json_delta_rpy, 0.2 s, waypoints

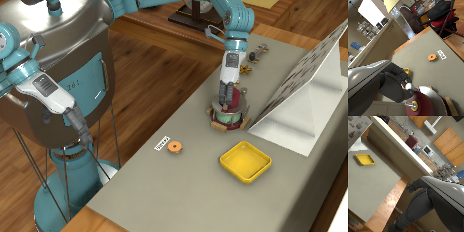R 433 -305 315, 0 0 -100, 100 0 0, 96, tips 15 -12 123, 21 106 124, 4 106 125. L 577 154 135, 0 1 -100, -41 91 1, 13, tips 15 -32 124, 24 -60 125, 6 -61 125. Base. Camera 993 -702 944, -42 60 -68, 83 55 -3

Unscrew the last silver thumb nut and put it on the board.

{"right": {"position": {"x": 0.0, "y": 0.0, "z": 0.7}, "rotation": {"roll": 0.0, "pitch": -0.1, "yaw": 0.0}, "thumb": {"thumb_x": -0.1, "thumb_y": 0.0, "thumb_z": 0.0}}, "left": {"position": {"x": 0.1, "y": -0.1, "z": 0.0}, "rotation": {"roll": -0.4, "pitch": -0.2, "yaw": 22.5}, "grip": 0.00, "thumb": {"thumb_x": 2.3, "thumb_y": -17.1, "thumb_z": -6.0}, "index": {"index_x": -2.2, "index_y": 10.5, "index_z": -3.8}, "middle": {"middle_x": -0.2, "middle_y": 7.5, "middle_z": -3.1}}, "base": {"forward": -0.1, "left": 0.2, "turn_left": 0.0}}
